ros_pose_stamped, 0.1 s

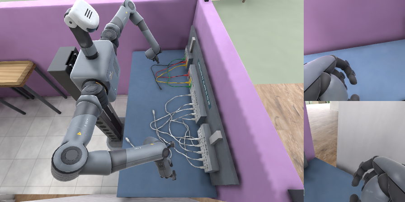R 443 -482 143, 40 11 -91, 9 -99 -8, 6, tips 17 31 108, 25 62 109, 6 44 75, -13 40 66. L 395 477 50, 42 3 -91, 26 -96 9, 9, tips 17 -29 108, 26 -64 109, 6 -44 75, -13 -40 67. Base. Camera 364 -569 984, -3 53 -85, 100 -1 -4
right_pose: {position: {x: 0.4430, y: -0.4825, z: 0.1426}, orientation: {x: -0.976, y: -0.036, z: -0.208, w: 0.047}}
right_gripper: {position: 0.0060}
right_thumb: {thumb_x: 0.0173, thumb_y: 0.0306, thumb_z: 0.1077}
right_index: {index_x: 0.0253, index_y: 0.0621, index_z: 0.1088}
right_middle: {middle_x: 0.0056, middle_y: 0.0441, middle_z: 0.0747}
right_ring: {ring_x: -0.0131, ring_y: 0.0399, ring_z: 0.0662}
left_pose: {position: {x: 0.3948, y: 0.4773, z: 0.0500}, orientation: {x: 0.967, y: 0.139, z: 0.213, w: 0.013}}
left_gripper: {position: 0.0091}
left_thumb: {thumb_x: 0.0173, thumb_y: -0.0287, thumb_z: 0.1077}
left_index: {index_x: 0.0255, index_y: -0.0644, index_z: 0.1092}
left_middle: {middle_x: 0.0056, middle_y: -0.0440, middle_z: 0.0749}
left_ring: {ring_x: -0.0131, ring_y: -0.0399, ring_z: 0.0665}
base: {forward: 0.0000, left: 0.0000, turn_left: 0.000}

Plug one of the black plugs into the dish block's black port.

right_pose: {position: {x: 0.4436, y: -0.4823, z: 0.1424}, orientation: {x: -0.976, y: -0.036, z: -0.207, w: 0.047}}
right_gripper: {position: 0.0058}
right_thumb: {thumb_x: 0.0172, thumb_y: 0.0303, thumb_z: 0.1076}
right_index: {index_x: 0.0251, index_y: 0.0626, index_z: 0.1085}
right_middle: {middle_x: 0.0056, middle_y: 0.0435, middle_z: 0.0741}
right_ring: {ring_x: -0.0133, ring_y: 0.0397, ring_z: 0.0660}
left_pose: {position: {x: 0.3900, y: 0.4766, z: 0.0421}, orientation: {x: 0.968, y: 0.134, z: 0.210, w: 0.008}}
left_thumb: {thumb_x: 0.0174, thumb_y: -0.0288, thumb_z: 0.1077}
left_index: {index_x: 0.0255, index_y: -0.0652, index_z: 0.1091}
left_middle: {middle_x: 0.0056, middle_y: -0.0442, middle_z: 0.0747}
left_ring: {ring_x: -0.0133, ring_y: -0.0406, ring_z: 0.0663}
